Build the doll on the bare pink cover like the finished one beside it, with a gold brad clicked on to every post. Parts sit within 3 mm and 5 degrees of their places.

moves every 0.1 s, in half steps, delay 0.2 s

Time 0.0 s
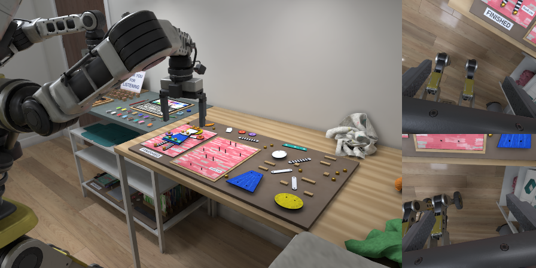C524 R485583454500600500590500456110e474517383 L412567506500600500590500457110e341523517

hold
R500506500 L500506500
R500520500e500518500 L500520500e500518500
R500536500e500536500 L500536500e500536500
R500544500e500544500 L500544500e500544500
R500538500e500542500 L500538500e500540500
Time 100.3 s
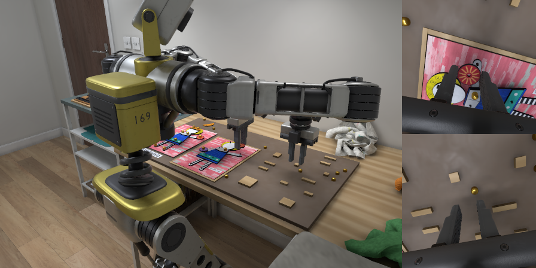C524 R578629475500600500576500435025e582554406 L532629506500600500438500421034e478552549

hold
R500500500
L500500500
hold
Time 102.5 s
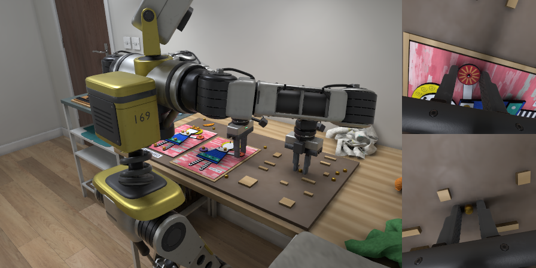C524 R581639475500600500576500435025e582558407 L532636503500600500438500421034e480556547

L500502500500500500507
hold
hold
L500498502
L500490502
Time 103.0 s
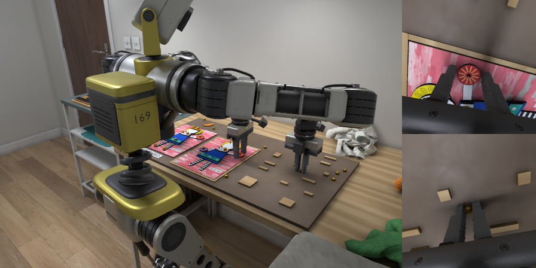C524 R581639475500600500576500435012e582558407 L532636503501600500438501421041e480556547

L500480500
R500492500 L502472500
R498480500 L502468502
R495464503 L498470509
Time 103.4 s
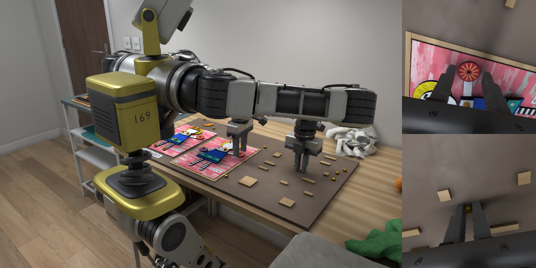C524 R581639475500600500576500435012e582558407 L532633503501600500438500421041e480555547

R483456505e502478500 L492476520500500500497
R462460514e502480512 L484486552e467484529
R435470521e502488522 L474492583500502500496e447484539
R416482529e501498536 L464498607e429486545
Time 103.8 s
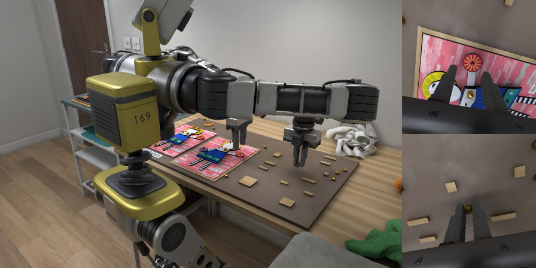C524 R578631476500600500576500435012e582555407 L531627507501600500438501421038e478552549

R404490531e500500553 L461500620498502500497
R400496532e498504562 L460500626
R401498534e496506564 L458500629500502502496
R401500534e490510573 L460500626
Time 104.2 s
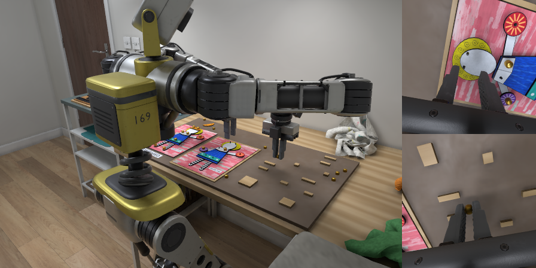C524 R560627482500600500576500435012e583554414 L523627530501600499437500422031e463549558

R400502532e485510578 L460502626502502500497
R400500532e480510582 L458502627
R400500532e472510585 L458500627
R401500534 L460500626
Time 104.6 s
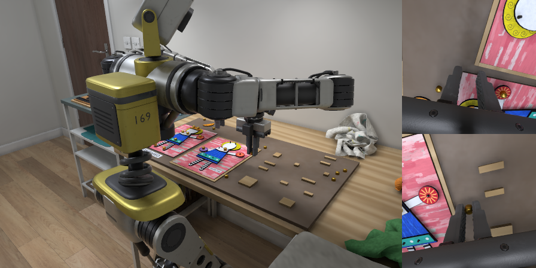C524 R538627489500600500576500435012e580556430 L514627558501600500436500423024e447549564

R401500534 L460500626500502502500
R402504532 L460506624
R406508531 L462508618502502500500
R420512526 L467512600502502500500
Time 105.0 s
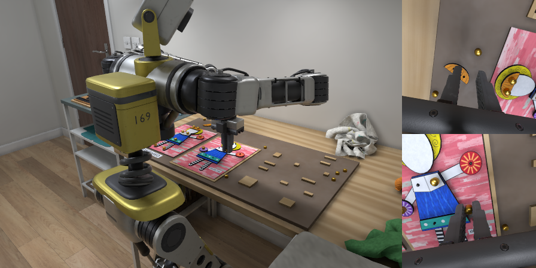C524 R517627496500600500576500435012e573558449 L505627585500600499436499423024e439551566

R437512521 L475512578
R464510513 L487510547
R483506507e488500513 L495506524e512502500
Re497496505 Le506496499
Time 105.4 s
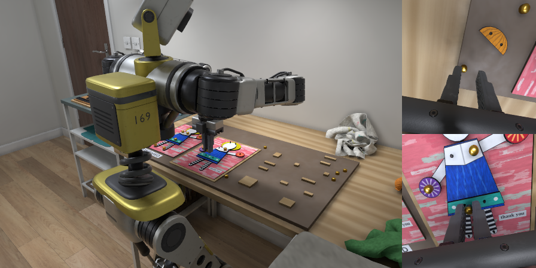C524 R501630501500600500576500435012e562563463 L498629605500600499435500424024e440555565

R498500500
L502500500
hold
hold
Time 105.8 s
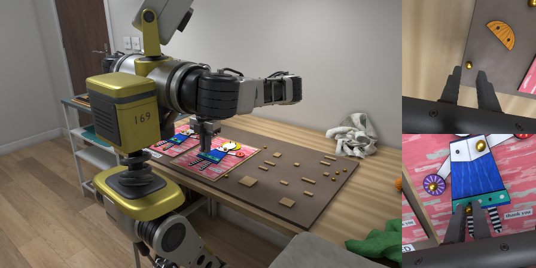C524 R499630501500600500576500435012e560563465 L498630606500600500435500424024e442555565

R500504500 L500500500
R500506500 L500502500
R502508500 L500512500
R502510500 L502524498
R500510500500502500500 L502532498
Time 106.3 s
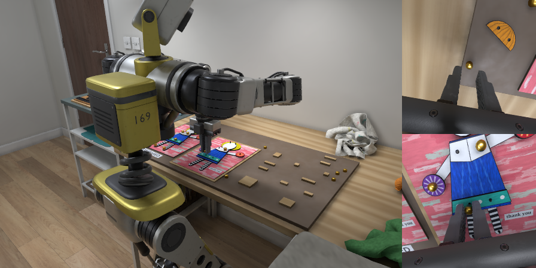C524 R499631501500600500576500435012e560563465 L498630606500600500435500424024e442555565

R500508500 L500534500
R500508500 L500528500
R500506500 L500520500
L500510500
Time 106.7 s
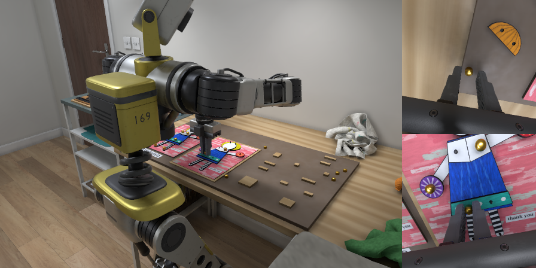C524 R500633501500600500575500434012e560564464 L498636606500600500435500424024e444559565

hold
hold
R500500500500500500510
R500500500500500500507
hold
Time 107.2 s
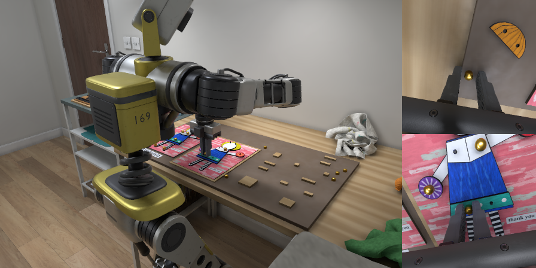C524 R500634501500600500575500434012e560565464 L498638606500600500435500424024e444560564

hold
R500494502
R500480502
R500478500500500500497
